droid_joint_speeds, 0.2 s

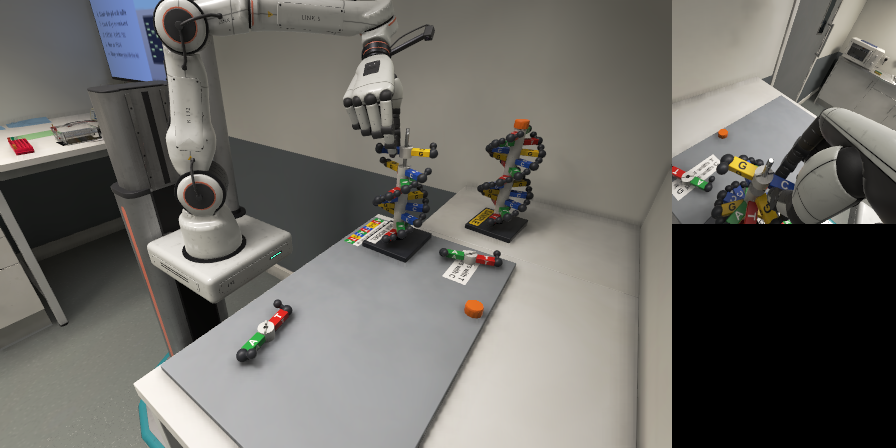R joints -48 -2 96 -79 118 88, 475 221 1154, 26 5 -97, 27 -96 2, 3, tips 22 48 176, 23 81 178, 9 64 89, -14 61 80, -31 59 72. Torso joints 446. Base. Camera 819 -453 1373, -52 70 -48, 80 59 -1

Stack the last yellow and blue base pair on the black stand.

[-0.03, -0.05, 0.23, 0.10, -0.27, 0.33, 1.00, 0.000, 0.000, 0.000, 0.000, 0.000, 0.000, 0.000, 0.000, 0.000, 0.000, 0.000, 0.000, 0.000, 0.000, 0.000, 0.000, 0.000, 0.000, 0.00]
